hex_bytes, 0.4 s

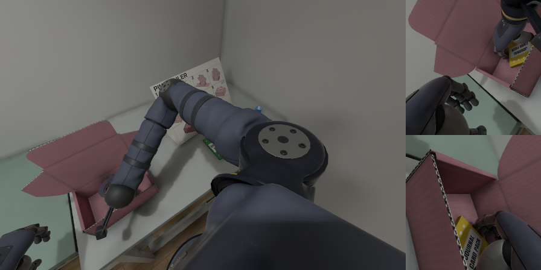R -315 602 213, 5 96 28, -96 -3 27, 91, tips 14 -7 124, 22 99 125, 4 99 125, -12 98 121, -27 94 107. L -411 482 28, -27 96 1, 27 9 -96, 34, tips 15 -22 124, 21 -71 125, 4 -71 126, -12 -71 121, -27 -74 109. Base. Head -55 50. Camera 1419, 0 76 65, 100 0 0

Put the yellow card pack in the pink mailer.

8008008008008008004B280391882B7F37888188007D2800800800800800800800800800800800800800A6B800800800800800800800800800800800800800800800800800800800800
